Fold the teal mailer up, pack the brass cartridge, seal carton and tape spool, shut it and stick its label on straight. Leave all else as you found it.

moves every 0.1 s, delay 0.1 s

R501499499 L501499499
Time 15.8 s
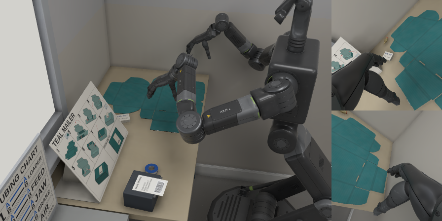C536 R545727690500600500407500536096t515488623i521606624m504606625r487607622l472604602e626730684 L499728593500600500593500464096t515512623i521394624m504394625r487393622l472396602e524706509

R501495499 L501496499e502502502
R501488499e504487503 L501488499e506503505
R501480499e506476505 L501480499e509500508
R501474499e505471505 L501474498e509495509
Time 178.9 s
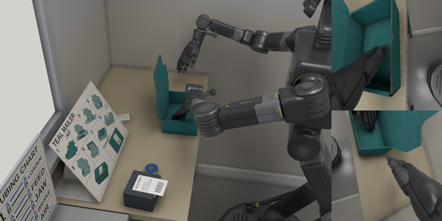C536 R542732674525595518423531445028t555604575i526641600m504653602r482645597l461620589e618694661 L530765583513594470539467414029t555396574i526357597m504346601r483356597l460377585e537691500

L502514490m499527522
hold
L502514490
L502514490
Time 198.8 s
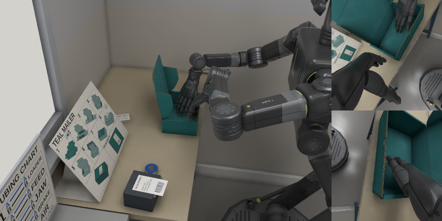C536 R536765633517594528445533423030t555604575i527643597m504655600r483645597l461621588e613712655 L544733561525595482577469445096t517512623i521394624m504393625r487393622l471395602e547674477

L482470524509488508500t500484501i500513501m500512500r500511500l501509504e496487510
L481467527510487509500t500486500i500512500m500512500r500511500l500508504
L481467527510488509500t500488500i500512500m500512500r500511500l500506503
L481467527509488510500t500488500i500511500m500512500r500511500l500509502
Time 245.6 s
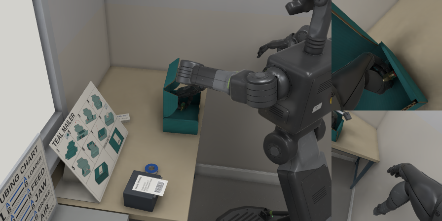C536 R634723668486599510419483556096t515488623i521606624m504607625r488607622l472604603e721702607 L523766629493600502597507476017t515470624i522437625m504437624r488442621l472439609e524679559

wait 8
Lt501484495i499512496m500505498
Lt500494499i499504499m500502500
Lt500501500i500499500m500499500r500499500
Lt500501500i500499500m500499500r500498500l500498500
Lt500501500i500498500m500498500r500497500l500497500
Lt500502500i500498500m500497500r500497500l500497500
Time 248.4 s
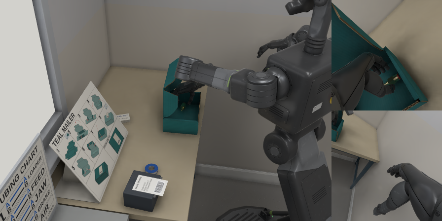C536 R634723668486599510419483556096t515488623i521606624m504607625r488607622l472604603e721702607 L523758629493600502597507476042t515482625i521425626m504425625r488424621l472423609e522674559

L508468500e497481500
L517467498499500499500e499482501
L527466496499500498500e503481505
L536470491499500497500
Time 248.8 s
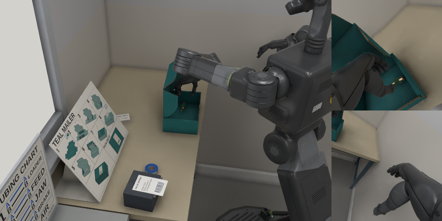C536 R634723668486599510419483556096t515488623i521606624m504607625r488607622l472604603e721702607 L527745629493600502597507476042t515482625i521425626m504425625r488424621l472423609e520666559

L540473486499500496500
L531471478
L518467469499501498500
L505464463500501499500e483475482
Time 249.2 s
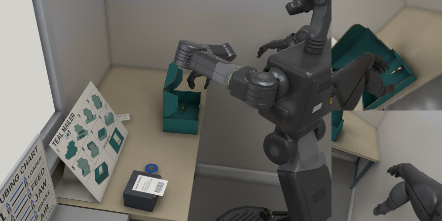C536 R634723668486599509419483556096t515488623i521606624m504607625r488607622l472604603e721702608 L543732624497600501597503476042t515482625i521425626m504425625r488424621l472423609e520659559

L498463460500501501500e482471478
L496463460500501502500
L496465460500502501500e487469475
L496461461500502501500e489463473
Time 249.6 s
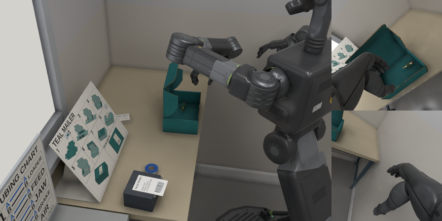C536 R633723668486599509419483556096t515488623i521606624m504607625r488607622l472604603e721702607 L543717607496600501596504474042t515482625i521425626m504425625r488424621l472423609e513648550

L495462460500501502500e493459471
L495463460500501502500e495459468
L495464460500502502500e498459465
L495463460e500460461
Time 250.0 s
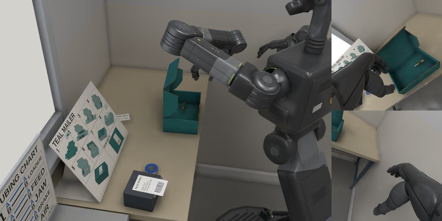C536 R634723668486599509419483556096t515488623i521606624m504607625r488607622l472604603e721702607 L542701591494600503596507472042t515482625i521425626m504425625r488424621l472423609e509631537

L495465463499501501500e499470462
L497479477
L498493492
L499499500500500500500
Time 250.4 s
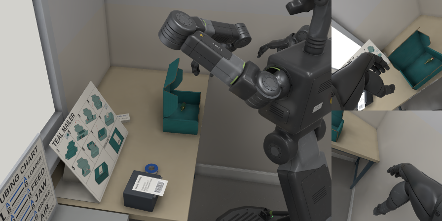C536 R634723667486599510419483556096t515488623i521606624m504607625r488607622l472604603e721702607 L540688577492600503595509470042t515482625i521425626m504425625r488424621l472423609e508619523

hold
hold
hold
hold
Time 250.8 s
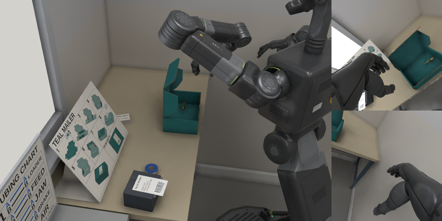C536 R634723668486599510419483556096t515488623i521606624m504607625r488607622l472604603e721702607 L540688577492600503595509470042t515482625i521425626m504425625r488424621l472423609e508619523

L498500498
hold
L498500499
hold
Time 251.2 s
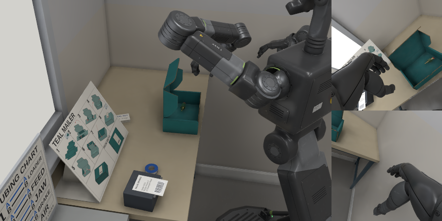C536 R634723668486599510419483556096t515488623i521606624m504607625r488607622l472604603e721702607 L540688577492600503595509470042t515482625i521425626m504425625r488424621l472423609e508619522

hold
L499499499
B502502500
B510509501
B520519501
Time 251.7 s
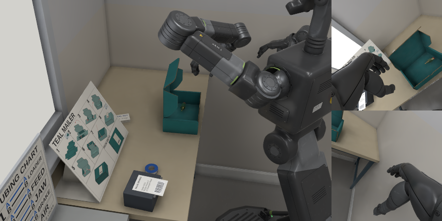C536 R633723668486599510419483556096t515488623i521606624m504607625r488607622l472604603e721702607 L540688577492600503595509470042t515482625i521425626m504425625r488424621l472423609e508619522

B526525502
B523523502
B514514501
hold
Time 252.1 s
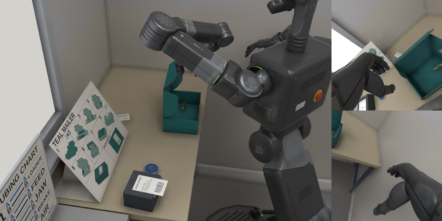C536 R616723670487599510419484556096t515488623i521606624m504607625r488607622l472604603e707702610 L523689579493600503595508470042t515482625i521425626m504425625r488424621l472423609e494620522

hold
hold
hold
hold
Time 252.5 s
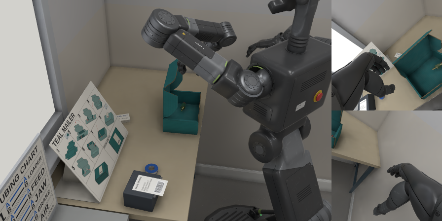C536 R620723669485598510419483556096t515488623i521606624m504607625r488607622l472604603e706702610 L527687578491600503595509470042t515482625i521425626m504425625r488424621l472423609e494619524

hold
hold
hold
hold
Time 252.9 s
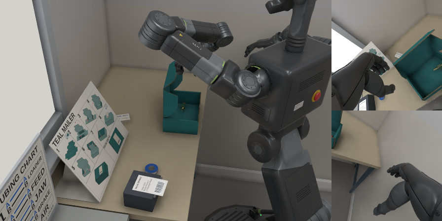C536 R618723670486599510419483556096t515488623i521606624m504607625r488607622l472604603e706702610 L524688578492600503595508470042t515482625i521425626m504425625r488424621l472423609e493619523

hold
hold
hold
hold
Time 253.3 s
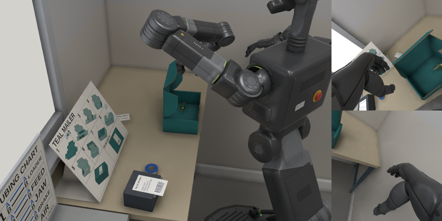C536 R619723670486599510419483556096t515488623i521606624m504607625r488607622l472604603e706702610 L525688579492600503595509470042t515482625i521425626m504425625r488424621l472423609e493619524

hold
hold
hold
hold
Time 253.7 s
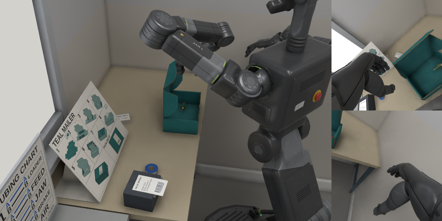C536 R618723670486599510419483556096t515488623i521606624m504607625r488607622l472604603e706702610 L525688579492600503595509470042t515482625i521425626m504425625r488424621l472423609e493619524

hold
hold
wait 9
L477499514500493500500t500502500i500497500m500497500r500497500l500497500
L454499528500487500500t500508500i500492500m500492500r500492500l500493500
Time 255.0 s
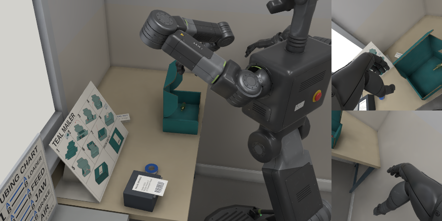C536 R618723670486599510419483556096t515488623i521606624m504607625r488607622l472604603e706702610 L524688579492600503595509471042t515482625i521425626m504425625r488424621l472422609e493619524

L444500534500484500500t500513500i500487500m500487500r500487500l500488500e495510502
L443500535500484500500t500517500i500484500m500484500r500484500l500488498e499508509
L444500534500484500500t500517500i500485500m500483500r500483500l500488496e501508514
L446500534501484501500t500517498i500487499m500483500r500484500l500488495e503509519
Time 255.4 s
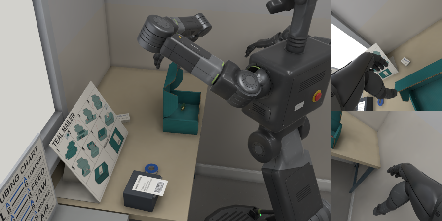C536 R618723670486599510419483556096t515488623i521606624m504607625r488607622l472604603e706702610 L501688594492600500600508494074t515498625i521408626m504408625r488408622l472408608e491624525

L445503533501485501500i500491499m500488500r500491500l500491496e504512523
L446508530501486500500i500493499r500494500l500494497e504516526
L450523521501489499500i500496499l500497498e501522522
L455539512501492499500e498526516
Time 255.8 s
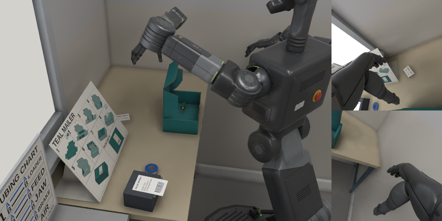C536 R618723670486599510419483556096t515488623i521606624m504607625r488607622l472604603e706702610 L478691608493600498598507516096t515511623i521395624m503394626r488394622l472397603e493629534

L463552503501496499500
L471556497502499498500
L476557493502500497500
L476556493e495530502
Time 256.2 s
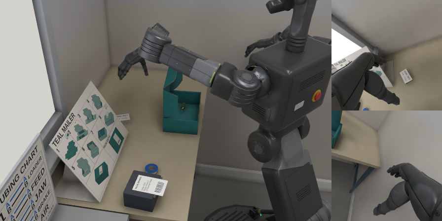C536 R618723670486599510419483556096t515488623i521606624m504607625r488607622l472604603e706702610 L463713609496600499598504521096t515512623i521397625m504394625r488393622l473399604e491641539

L478554494501500498500
L482550495
L483548494501500499500
L485547495
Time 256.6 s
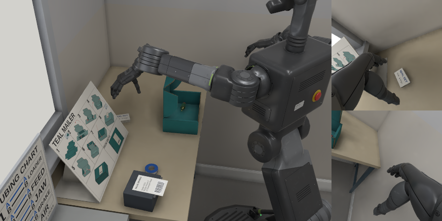C536 R618723670486599510419483556096t515488623i521606624m504607625r488607622l472604603e706702610 L455736607499600499598501521096t515512623i521397625m504394625r488393622l473399604e489655540

L487544496e506527509
L490538497
L495521498
L499507498
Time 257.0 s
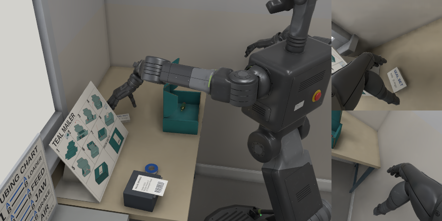C536 R618723670486599509419483556096t515488623i521606624m504607625r488607622l472604603e706702610 L449754606500600500598500521096t515512623i521397625m504394625r488393622l473398604e492668543

hold
hold
hold
hold
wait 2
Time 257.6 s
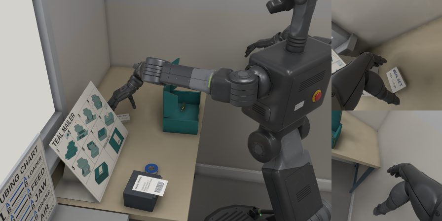C536 R618723670486599509419483556096t515488623i521606624m504607625r488607622l472604603e706702610 L449754606500600500598500521096t515512623i521396625m504394625r488393622l473398604e492668543

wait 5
L500499499
L500500500
L498505501
L497507500l499498499
L498505499
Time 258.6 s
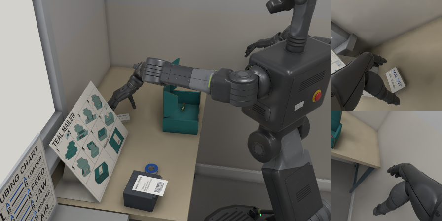C536 R618723670486599510419483556096t515488623i521606624m504607625r488607622l472604603e706702610 L449755606500600500598500521096t515512623i521396625m504394625r488393622l473398603e492669544

hold
L500499499
hold
hold
hold
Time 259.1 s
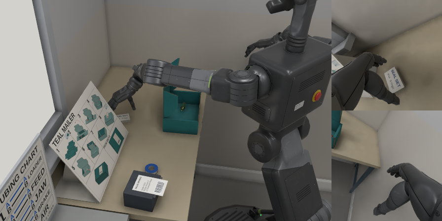C536 R618723670486599510419483556096t515488623i521606624m504607625r488607622l472604603e706702610 L449756607500600500598500521096t515512623i521396625m504394625r488393622l472396602e493671544

L500507499
L500515499
L500516499
L500513499
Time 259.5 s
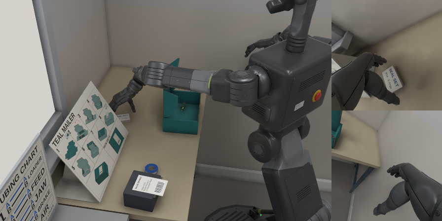C536 R618723670486599509419483556096t515488623i521606624m504607625r488607622l472604603e706702610 L449761607500600500598500521096t515512623i521396625m504394625r488393622l472396602e494675546

L500512498
L500511499
L500507499
hold
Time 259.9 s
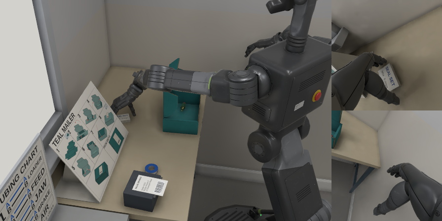C536 R618723670486599510419483556096t515488623i521606624m504607625r488607622l472604603e706702610 L449766607500600500598500521096t515512623i521396625m504394625r488393622l472396602e496678547

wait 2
Lt500493502i500502501m500502500r500502500l500502501
Lt500490502i500505501m500505500r500505500l500503502
hold
Li500504500m500505500r500504500
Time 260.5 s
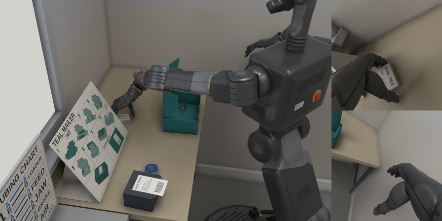C536 R618723670486599509419483556096t515488623i521606624m504607625r488607622l472604603e706702610 L449766607500600500598500521093t515506624i521399626m504396625r488396622l472398603e496678547

Lt500498500i500503500m500505500r500504500l500503502
Lt500498500i500503500m500505500r500505500l500503502
Li500503500m500505500r500504500l500503502
Lt500498500i500503500m500505500r500505500l500503502
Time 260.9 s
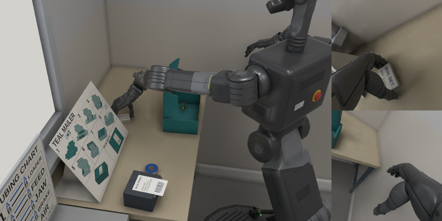C536 R618723670486599509419483556096t515488623i521606624m504607625r488607622l472604603e706702610 L449766607500600500598500521082t515501625i521404626m504403625r488402622l472401605e496678547

Li500503500m500505500r500505500l500504502
Lt500498500i500503500m500505500r500505500
Li500503500m500505500r500505500l500505502
Lt500498500i500503500m500505500r500505500
